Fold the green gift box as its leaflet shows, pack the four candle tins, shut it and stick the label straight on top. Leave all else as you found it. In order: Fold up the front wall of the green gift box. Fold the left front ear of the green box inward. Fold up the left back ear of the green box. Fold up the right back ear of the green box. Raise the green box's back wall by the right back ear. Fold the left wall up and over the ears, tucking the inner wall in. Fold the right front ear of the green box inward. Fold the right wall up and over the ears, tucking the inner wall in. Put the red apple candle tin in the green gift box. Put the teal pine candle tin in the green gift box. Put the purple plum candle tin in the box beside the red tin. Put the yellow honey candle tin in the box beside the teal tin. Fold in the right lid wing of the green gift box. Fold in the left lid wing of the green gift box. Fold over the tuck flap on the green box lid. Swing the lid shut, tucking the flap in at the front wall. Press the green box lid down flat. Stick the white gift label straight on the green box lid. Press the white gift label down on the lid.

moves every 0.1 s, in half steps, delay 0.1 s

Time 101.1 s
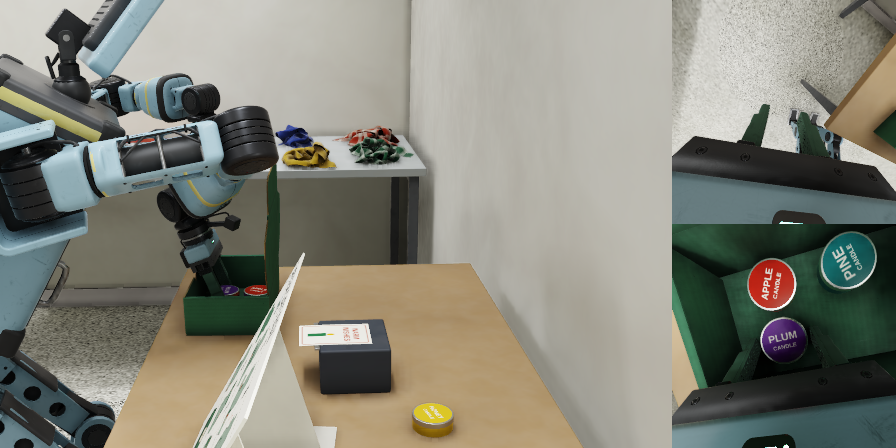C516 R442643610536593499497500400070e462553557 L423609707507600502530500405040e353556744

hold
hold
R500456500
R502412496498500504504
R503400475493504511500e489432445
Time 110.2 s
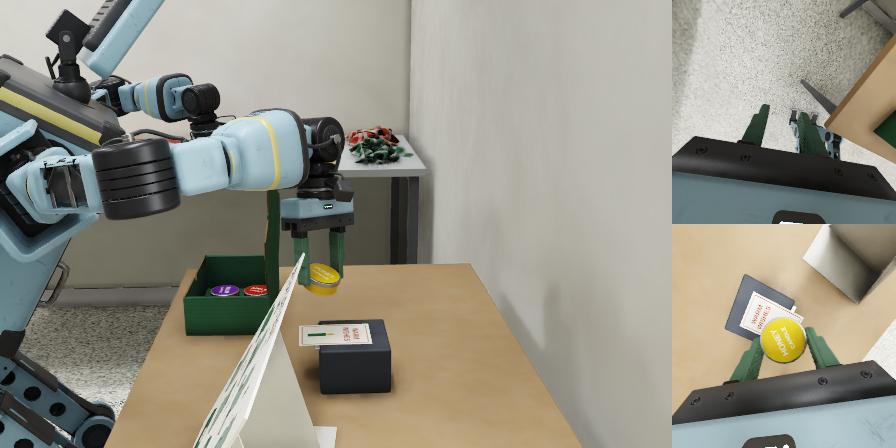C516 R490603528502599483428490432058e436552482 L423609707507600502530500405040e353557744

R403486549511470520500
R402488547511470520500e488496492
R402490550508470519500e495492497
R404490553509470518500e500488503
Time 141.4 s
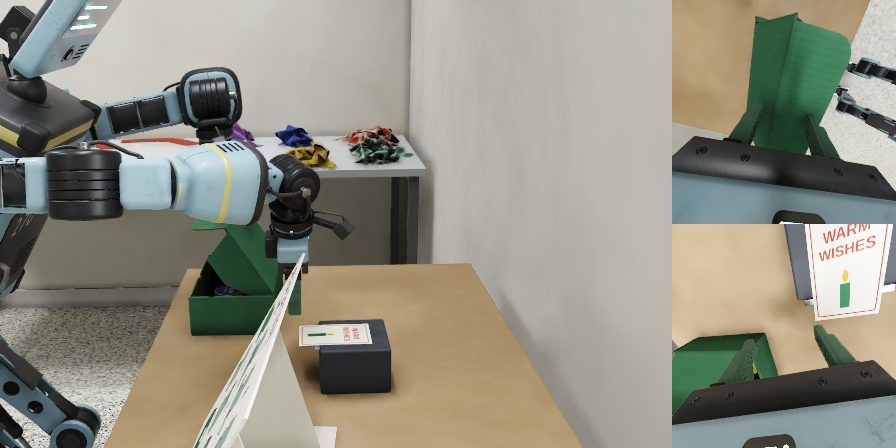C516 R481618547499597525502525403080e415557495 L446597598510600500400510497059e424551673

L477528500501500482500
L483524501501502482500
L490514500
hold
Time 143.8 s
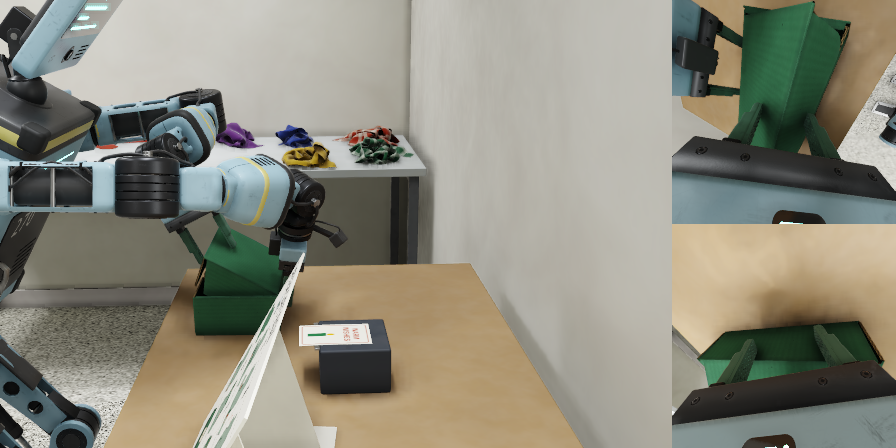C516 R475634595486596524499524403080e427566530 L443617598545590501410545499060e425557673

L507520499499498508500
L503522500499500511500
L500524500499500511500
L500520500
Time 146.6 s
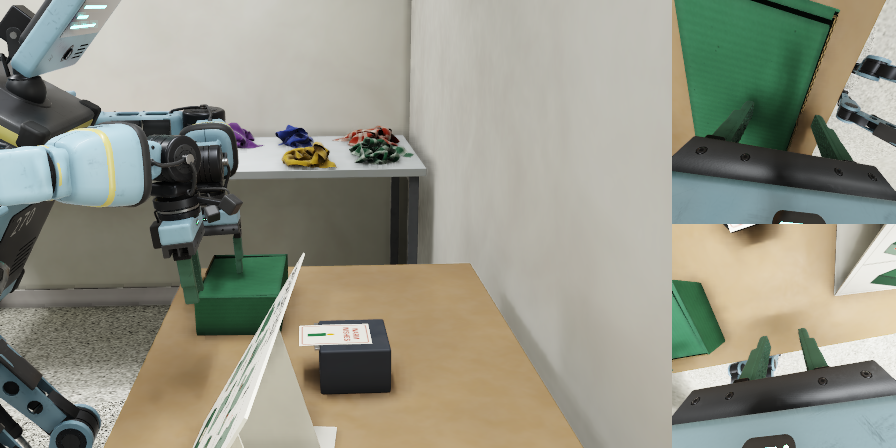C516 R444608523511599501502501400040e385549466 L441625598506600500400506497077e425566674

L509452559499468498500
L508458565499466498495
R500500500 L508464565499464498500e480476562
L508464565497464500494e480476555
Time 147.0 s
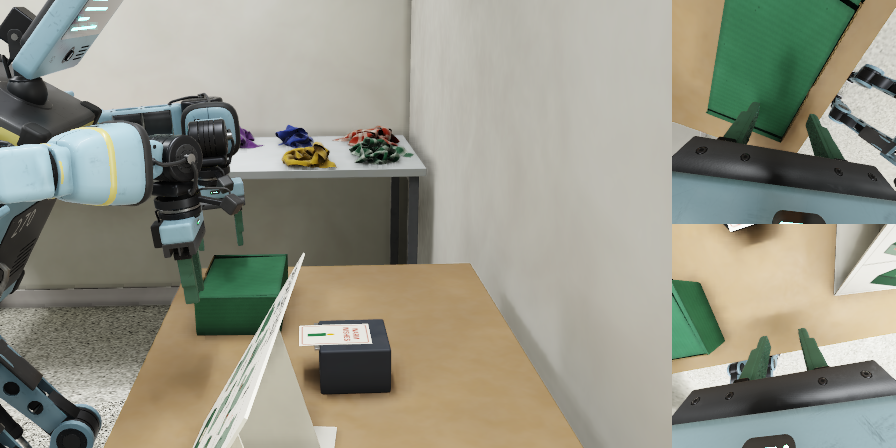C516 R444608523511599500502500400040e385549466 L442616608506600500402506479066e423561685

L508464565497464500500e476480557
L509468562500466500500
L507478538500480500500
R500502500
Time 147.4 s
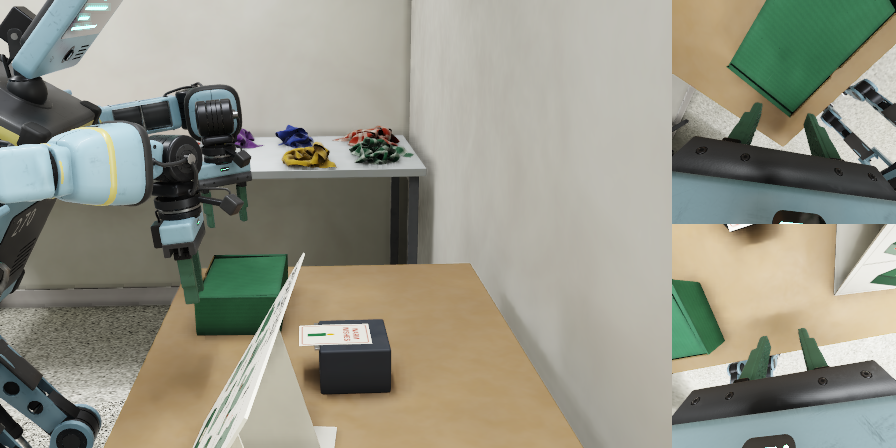C516 R444608523510599500502500400040e385549466 L444608622507600500412506453060e418557698

L500500500
hold
R501500502499498498500 L498500504500498500500
R510504500493486495500 L496500527500486500500
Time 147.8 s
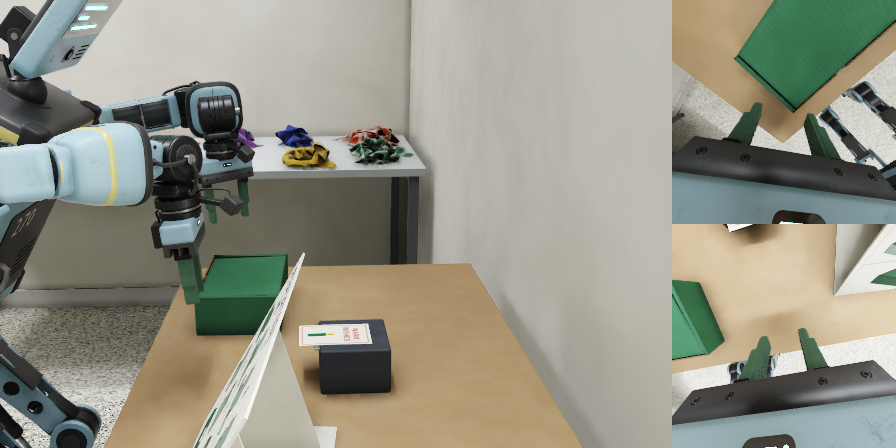C516 R444608523510599500502500400040e385549466 L444607625507600500415506448060e417557699

R520508499488474492500 L491502550497472500500
R524508501486470488500 L487502561497466500500
R525508503486468488500 L487502564497466500500
R524508501486468488500 L487502561498466501500
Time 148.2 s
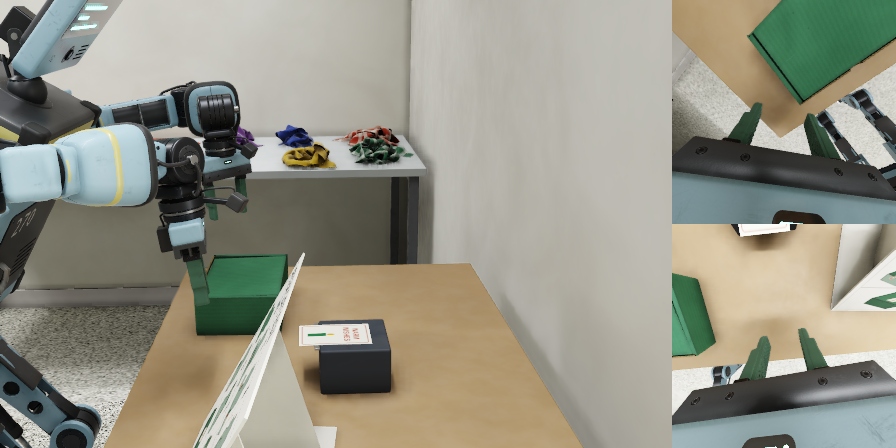C516 R448609523517598495518492402040e387549468 L443607634507600500425505434060e413557707

R526508500484468487500 L487504561498466501500e461500551
R526508500484468487500 L487504561497466500500e459500548
R524508501486468488500 L489502563497466500500e456500548
R525506503487468487500 L489502563498468501500
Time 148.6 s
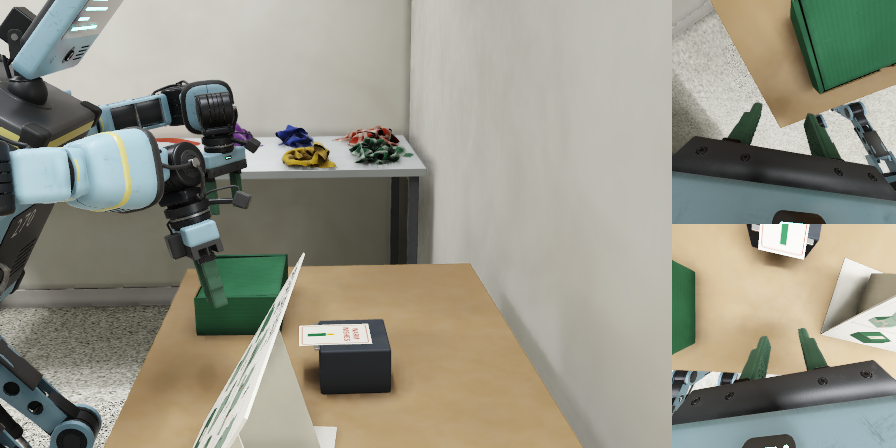C516 R453611523527596489540479411040e389549469 L440607648507600500444504417060e404558718

R525508503487468487500 L487502561498468501500
R524508501484468487500 L489502560497466500500
R525506503484470487500 L489502560499466498500
R525506503486470488500e505500503 L487502561498466501500
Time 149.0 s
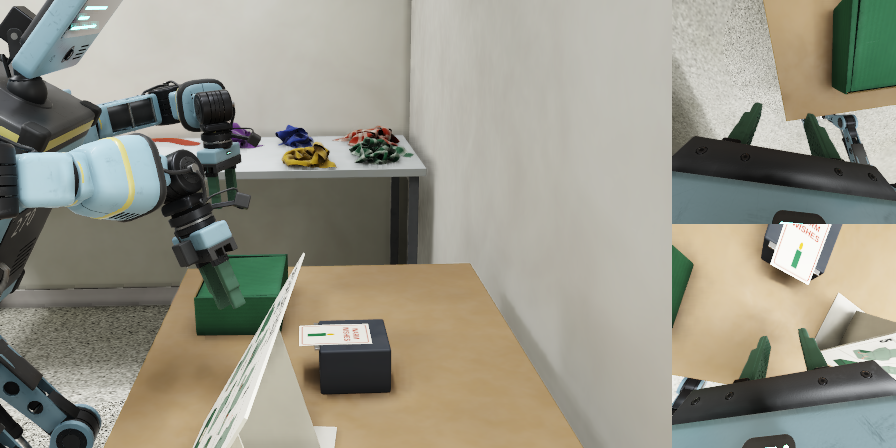C516 R459613524539591487557465426040e390550470 L437608662507600500467502406060e394559728

R525508503486468488500e501496502 L487502561498466501500
R525508503486468488500 L489504563497466500500
R524508504486468488500 L489504557497470500500
R525504506486468486500 L495500535500482500500
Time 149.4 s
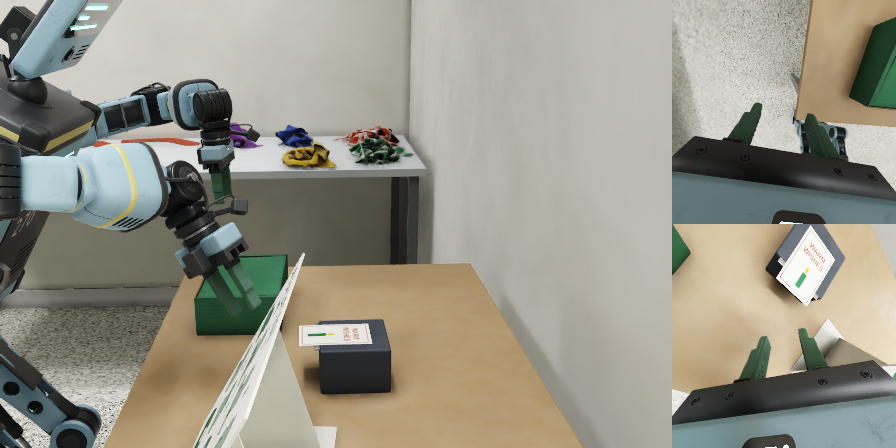C516 R463614524549587488568454443040e391550470 L435608673507600500489501401060e383561736

R524506504486468486500
R525508503486470488500 L500500500
R524508504486470488500 L499500498500500500500
R523506507486468488500 L500500500
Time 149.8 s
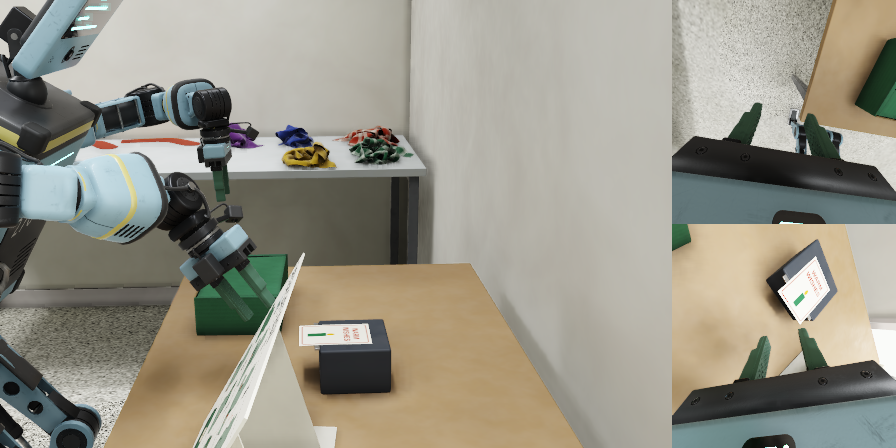C516 R470616525560579492574441469040e391552470 L434609680507600500501500400060e379562738

R522506505486468488500
R524508504486468488500e499502498
R522506505487470487500e500502500
R514502504493482491500
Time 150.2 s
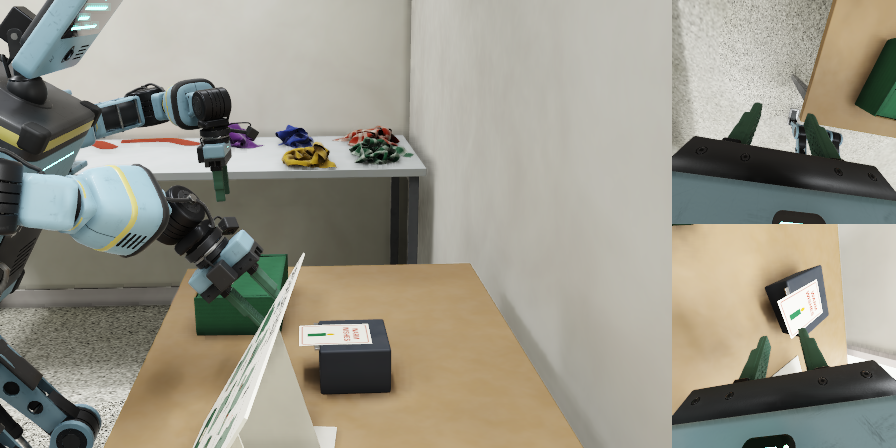C516 R475617527568573500573432494040e391553469 L434608680507600500501500400060e379562738

R504502502498494497500
R500500500
hold
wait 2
R523524500
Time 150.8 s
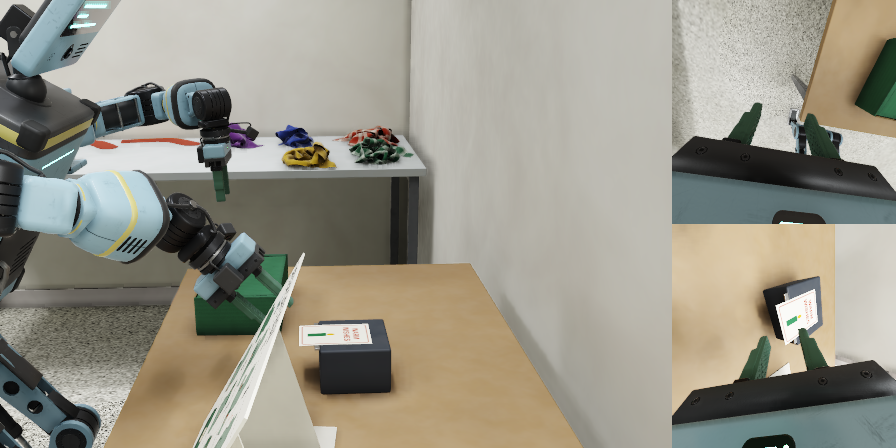C516 R476617527571571503571429503040e391553469 L434609680507600500501500400060e379561738

R546546500
R551542500
R544522501500502500484
R532500502
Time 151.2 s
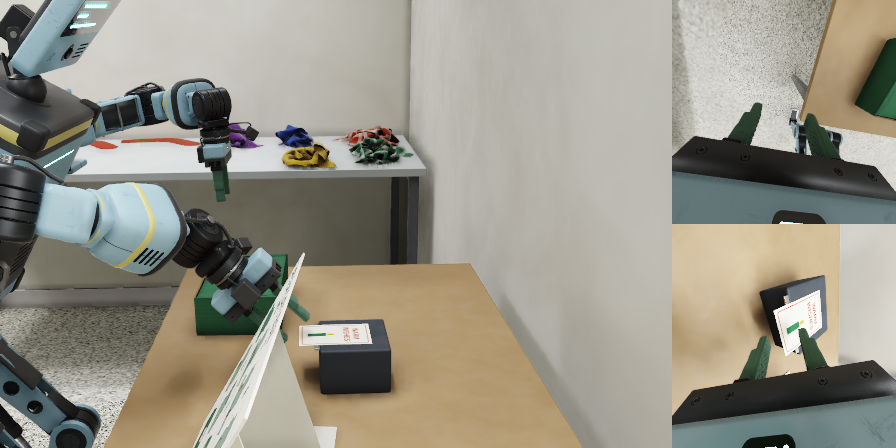C516 R484624527571571503571429503040e396556473 L434609680507600500501500400060e379561738

R521484501500500500500
R513484500
hold
hold
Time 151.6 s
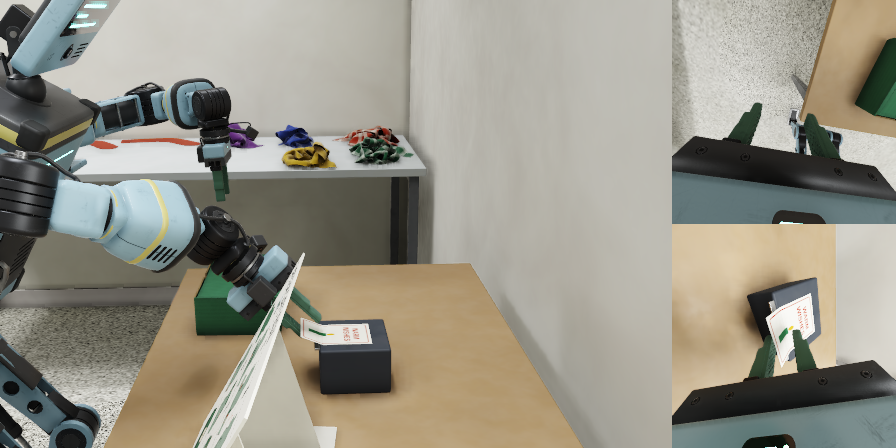C516 R489623527571571502571429502025e399555475 L434608680507600500501500400060e379561738

R503500500500500500475
hold
hold
hold
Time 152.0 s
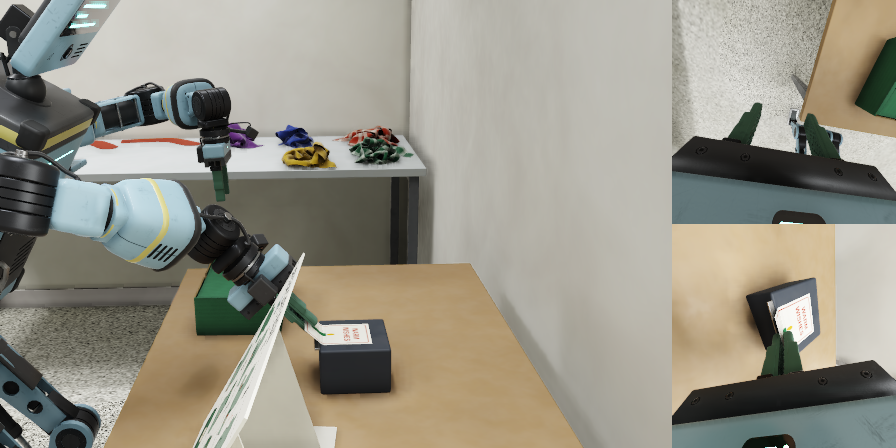C516 R489622528570571502571430502000e399555475 L434608680507600500501500400060e379561738

R502500499
R503488500e500488503
R506472501e500482503
R513458500e497476502
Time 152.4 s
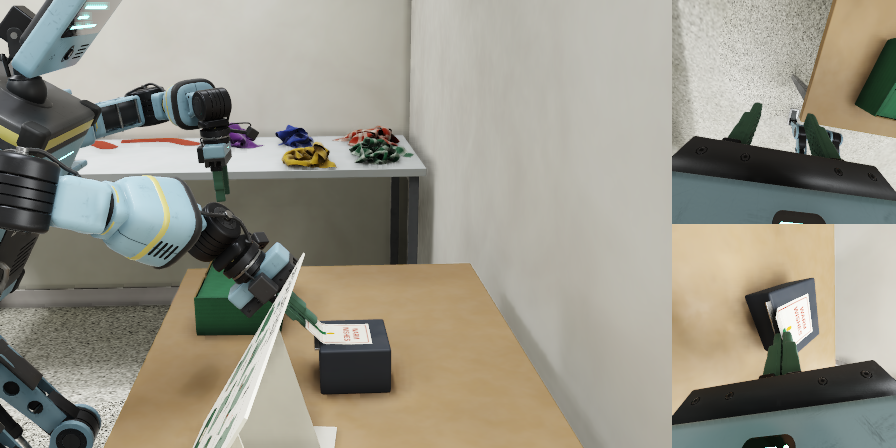C516 R489621527570571502571430502000e399554476 L434609680507600500501500400060e379562738

R518452501
R518446501
R524428501
R516424500
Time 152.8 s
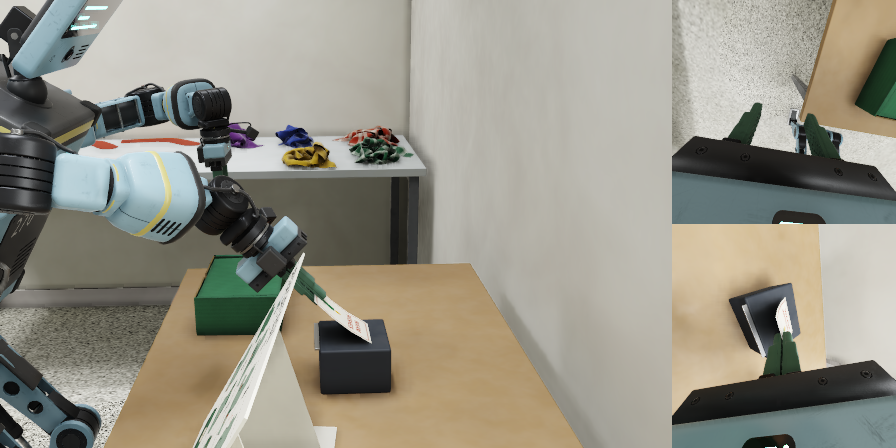C516 R493609528570571502571429502000e399549477 L434608680507600500501500400060e379562738

R508424501
R503450500
R500484500
hold
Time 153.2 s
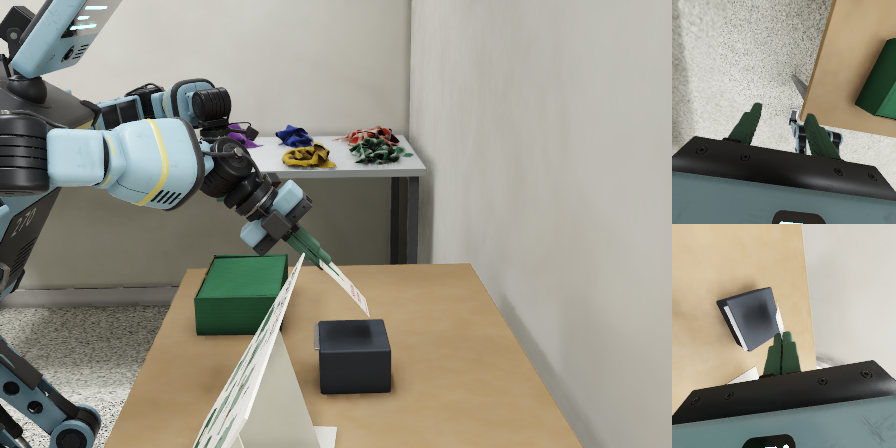C516 R495597528570571502571430502000e398544477 L434609680507600500501500400060e379562738

hold
R476502537
R452502574
R444502590
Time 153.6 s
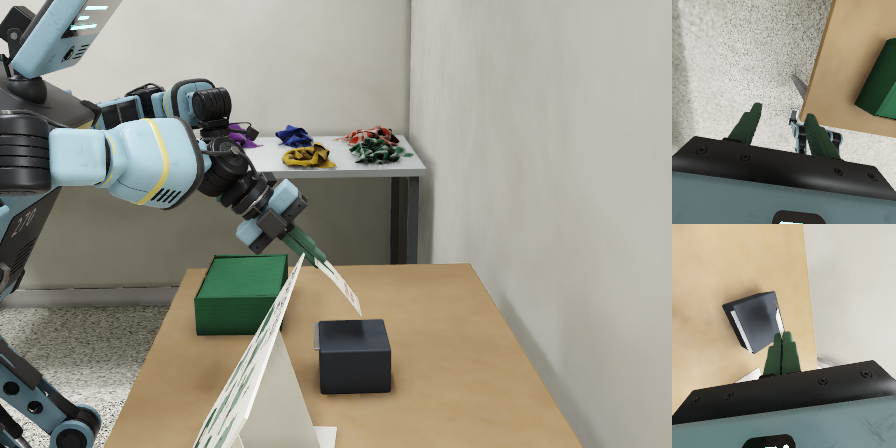C516 R491597533570571503571430502000e398543478 L434609680507600500501500400060e379562738

R444502588500502500500
R444504588e528482539
R443504589500502500500e530478545
R443502589e533480551
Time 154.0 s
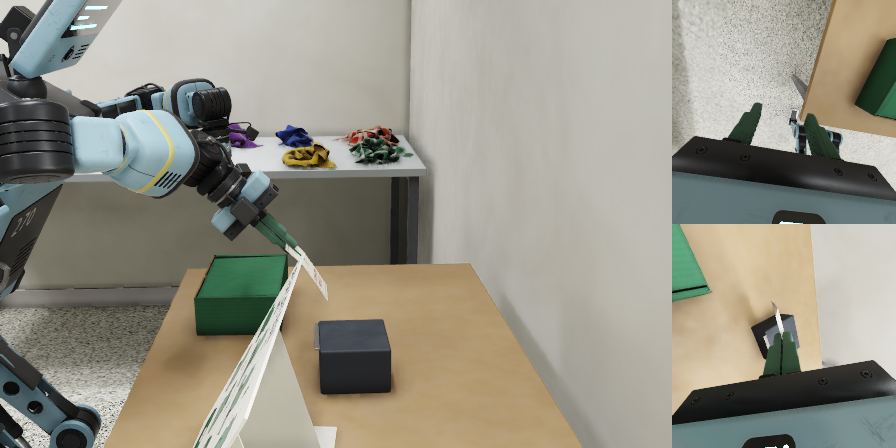C516 R479597552571571502571429502000e403541484 L434608680507600500501500400060e379562738

R444502588e533480558
R444502588
R443504586500502500500
R443504586
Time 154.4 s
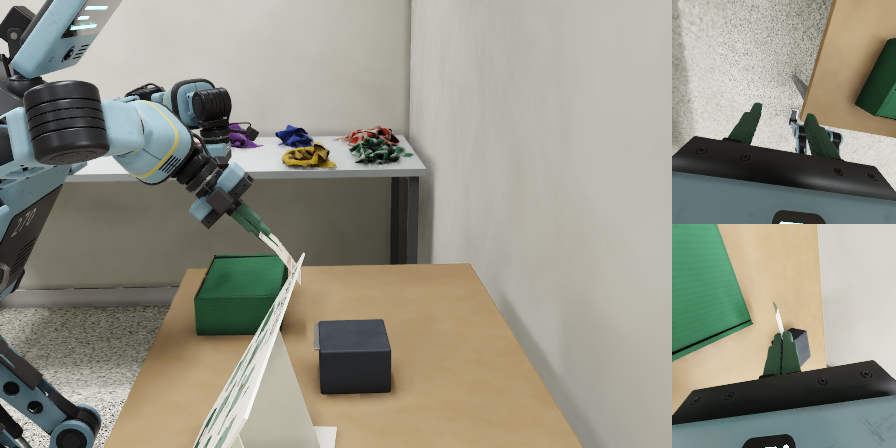C516 R467598571571571501571429501000e410536497 L434609680507600500501500400060e379562738

R444504588e530486583
R444502588e525484590
R448500582501502502500e520488586
R466502550
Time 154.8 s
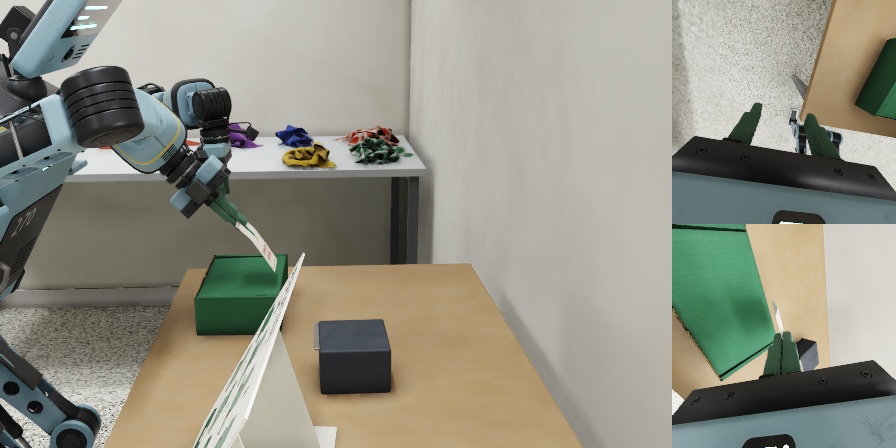C516 R454599590571571500571429500000e417534515 L434608680507600500501500400060e379562738

R490502516500500500500
hold
hold
R504520502
